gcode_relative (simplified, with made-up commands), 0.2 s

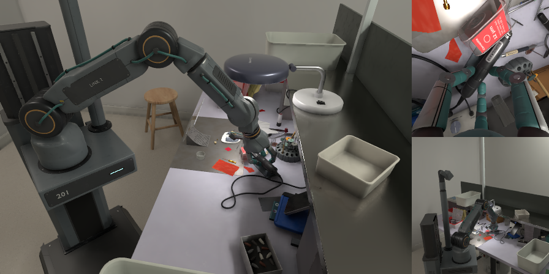R 427 577 40, 9 42 -90, 16 89 43, 32, tips 0 -20 150, 20 16 148, -21 16 149. Camera 903 -74 664, -65 52 -56, 62 78 0

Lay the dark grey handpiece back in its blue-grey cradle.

G91 G1 X0.0 Y0.0 Z0.0 A0.0 B0.0 C0.0 S17.0
M100 (thumb) 0.0 -7.7 4.6
M100 (index) 3.5 6.8 2.0
M100 (middle) -3.1 7.3 2.0
